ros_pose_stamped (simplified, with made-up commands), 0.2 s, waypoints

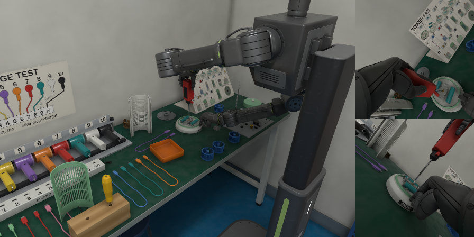R 469 -53 837, 50 3 -87, 86 4 50, 0, tips 17 37 67, 14 41 105, 5 37 63, -9 34 56, -19 32 50. L 541 -24 1044, -1 -2 -100, -96 29 0, 34, tips 21 -17 104, 15 -65 106, 3 -62 105, -11 -59 101, -23 -59 92. Base. Camera -360 953 1582, 62 -62 -48, -70 -72 2
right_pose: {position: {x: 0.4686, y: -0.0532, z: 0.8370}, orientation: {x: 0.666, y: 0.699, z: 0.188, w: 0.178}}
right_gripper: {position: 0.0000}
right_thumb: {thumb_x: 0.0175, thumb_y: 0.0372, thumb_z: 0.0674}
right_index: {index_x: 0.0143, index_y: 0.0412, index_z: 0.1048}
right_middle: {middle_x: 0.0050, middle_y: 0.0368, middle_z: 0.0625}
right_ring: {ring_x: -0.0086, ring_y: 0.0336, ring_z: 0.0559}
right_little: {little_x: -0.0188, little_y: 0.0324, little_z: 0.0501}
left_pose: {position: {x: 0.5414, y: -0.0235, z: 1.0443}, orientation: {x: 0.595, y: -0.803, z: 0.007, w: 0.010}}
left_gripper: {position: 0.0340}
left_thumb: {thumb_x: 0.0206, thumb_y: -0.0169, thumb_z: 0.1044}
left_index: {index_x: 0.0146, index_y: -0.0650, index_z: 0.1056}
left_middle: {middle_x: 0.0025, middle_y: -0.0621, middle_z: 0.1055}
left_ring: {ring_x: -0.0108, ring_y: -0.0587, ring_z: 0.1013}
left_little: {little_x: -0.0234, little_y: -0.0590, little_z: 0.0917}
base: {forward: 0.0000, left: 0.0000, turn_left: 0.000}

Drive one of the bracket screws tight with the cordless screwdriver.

right_pose: {position: {x: 0.4678, y: -0.0534, z: 0.8315}, orientation: {x: 0.666, y: 0.700, z: 0.187, w: 0.177}}
right_thumb: {thumb_x: 0.0180, thumb_y: 0.0375, thumb_z: 0.0680}
right_index: {index_x: 0.0141, index_y: 0.0433, index_z: 0.1052}
right_middle: {middle_x: 0.0049, middle_y: 0.0367, middle_z: 0.0639}
right_ring: {ring_x: -0.0086, ring_y: 0.0340, ring_z: 0.0562}
right_little: {little_x: -0.0186, little_y: 0.0322, little_z: 0.0509}
left_pose: {position: {x: 0.5408, y: -0.0237, z: 1.0428}, orientation: {x: 0.594, y: -0.804, z: 0.006, w: 0.011}}
left_gripper: {position: 0.0193}
left_thumb: {thumb_x: 0.0156, thumb_y: -0.0579, thumb_z: 0.0844}
left_index: {index_x: 0.0166, index_y: -0.0361, index_z: 0.0966}
left_middle: {middle_x: 0.0036, middle_y: -0.0497, middle_z: 0.1013}
left_ring: {ring_x: -0.0105, ring_y: -0.0547, ring_z: 0.1003}
left_little: {little_x: -0.0233, little_y: -0.0596, little_z: 0.0917}
base: {forward: -0.0004, left: -0.0008, turn_left: -0.001}
